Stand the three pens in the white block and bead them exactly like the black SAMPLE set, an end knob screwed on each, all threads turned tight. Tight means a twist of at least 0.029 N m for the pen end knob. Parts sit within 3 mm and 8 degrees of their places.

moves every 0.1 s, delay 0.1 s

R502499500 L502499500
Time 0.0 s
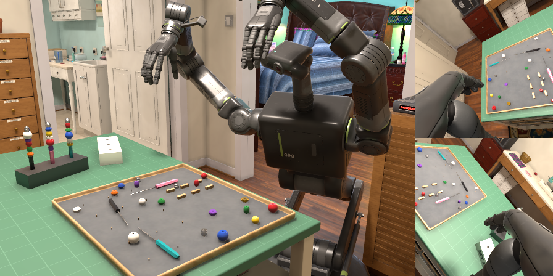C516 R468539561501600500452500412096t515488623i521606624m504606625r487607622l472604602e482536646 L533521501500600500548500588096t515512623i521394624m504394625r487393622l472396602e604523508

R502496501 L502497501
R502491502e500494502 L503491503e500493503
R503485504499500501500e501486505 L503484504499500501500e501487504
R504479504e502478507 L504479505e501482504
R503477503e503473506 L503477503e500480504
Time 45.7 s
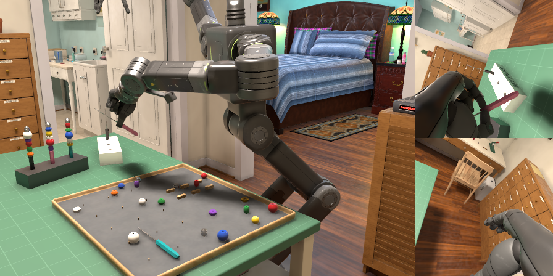C516 R404484668500600499404499473096t515488623i521606624m504606625r487607622l472604602e486467718 L433567532447584511509519402000t518465606i519445608m507455563r490457556l478458551e527528471

L480495537497509525500e480508505
L481498537497509525500
L484503537497508525500
L486508537498507526500
L488513536498506526500
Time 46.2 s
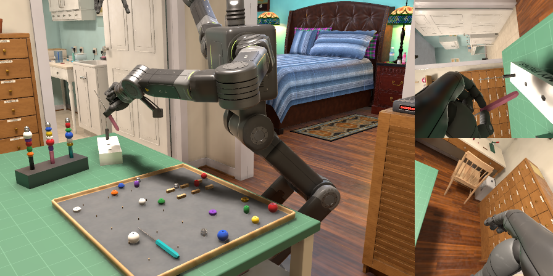C516 R404484668500600499404500473096t515488623i521606624m504606625r487607622l472604602e486467718 L422564549420557516488511401000t518465606i519445608m507455562r490457556l478458551e518533473

L490517534498504525500
L494521525498502519500
L497523516499501513500
L499517507t501492497i502508495
L501510502500501502500t500495498i501506496
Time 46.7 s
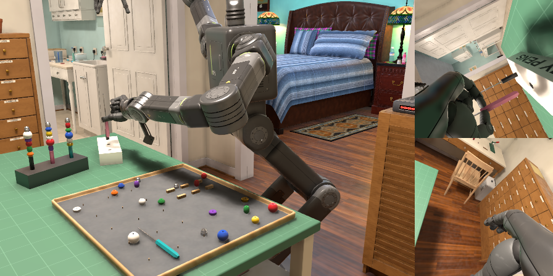C516 R404484669500600499404500473096t515488623i521606624m504606625r487607622l472604602e486467718 L416574565405523520479500402000t518465606i519445608m507455562r490457556l478458551e513551480

Lt500496499i500505497
L501502500500500500500m500500501
Li501505497
hold
hold
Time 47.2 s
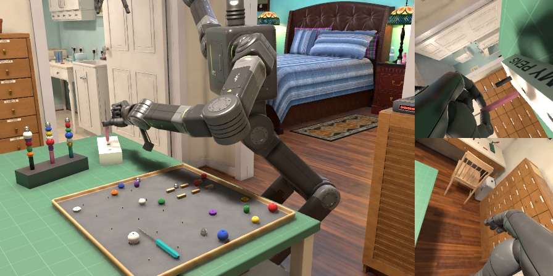C516 R404484669500600499404499473096t515488623i521606624m504606625r487607622l472604602e486467718 L416576565405522520479500402000t518465607i519445608m507455563r490457556l478458551e513553481

L501500499498500499500
L501501499497500499500e490478494
L501502499497500499500e493483496
L501503499e498496499
Le501502500
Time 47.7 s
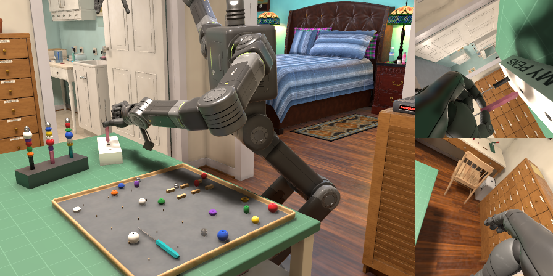C516 R404484669500600499404499473096t515488623i521606624m504606625r487607622l472604602e486467718 L416577565405524520479497402000t518465607i519445608m507455563r490457556l478458551e511548479

hold
hold
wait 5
L500501499
L500503499
L500504500
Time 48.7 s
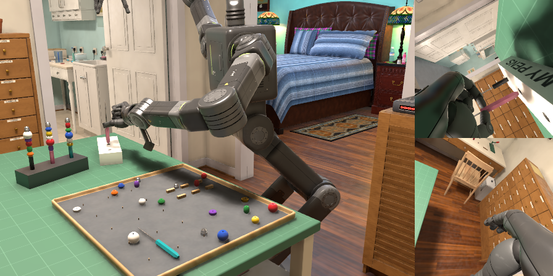C516 R404484668500600499404500473096t515488623i521606624m504606625r487607622l472604602e486467718 L416577565405525520479497402000t518465607i519445608m507455563r490457556l478458551e512549479

L501505500
L501505500
L500505500
L500505500
L500505499
